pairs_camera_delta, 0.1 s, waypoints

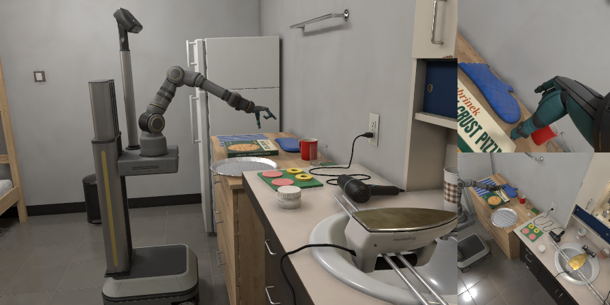R 198 -156 1979, 44 84 31, 87 -49 11, 57, tips 14 -8 104, 13 86 105, 5 37 62. Base. Camera 493, -3 -97 -24

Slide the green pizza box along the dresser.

position x=+60 y=+29 z=+11 rotation rx=+0.2 ry=+0.0 rz=-0.2 grip=+3 thumb thumb_x=-1 thumb_y=-2 thumb_z=-1 index index_x=+0 index_y=+3 index_z=-1 middle middle_x=+0 middle_y=+0 middle_z=+0 | base forward=+0 left=+0 turn_left=+0.0
